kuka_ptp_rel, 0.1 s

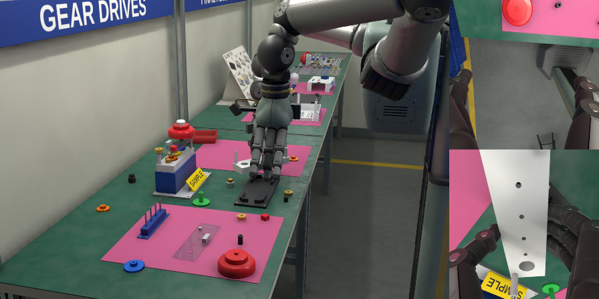R joints 105 25 -119 116 -64 3 41, 440 -104 68, -1 0 -100, -73 69 1, 52, tips 0 -36 144, 23 33 147, 0 33 147, -23 33 147. L joints 22 125 -14 137 -73 30 -139, 301 433 261, 0 0 -100, 0 -100 0, 126, tips 0 76 145, 23 -103 129, 0 -74 147, -23 -103 129. Torso joints 719. Base. Camera 115 1469 642, 26 -91 -32, -96 -27 -1

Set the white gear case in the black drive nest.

R: PTP_REL {A1 -0.04, A2 -1.93, A3 0.36, A4 -0.67, A5 -0.04, A6 0.47, A7 -2.65}
R: GRIP(37.2)
